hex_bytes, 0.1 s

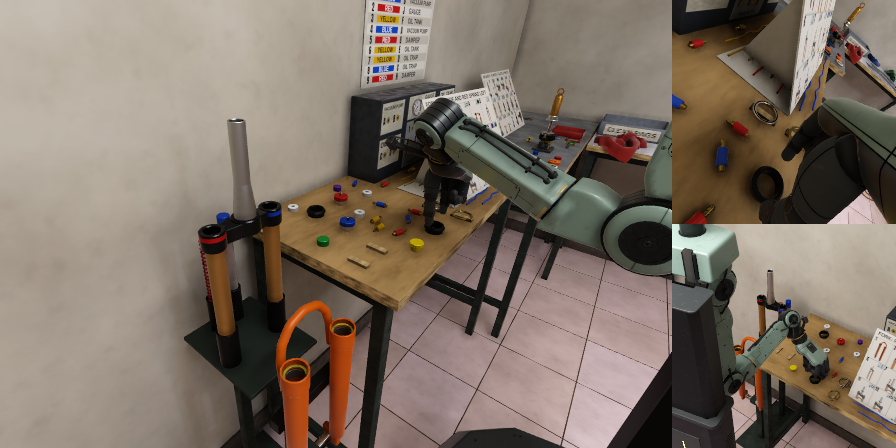R 250 372 754, 0 100 0, 63 0 78, 35, tips 19 18 149, 20 93 150, 8 52 90, -13 48 80. Base. Camera 622, 2 48 88, 100 -3 0

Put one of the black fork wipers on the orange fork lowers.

8007FF834800800800B1C800800800800800800800800800800800800800800800
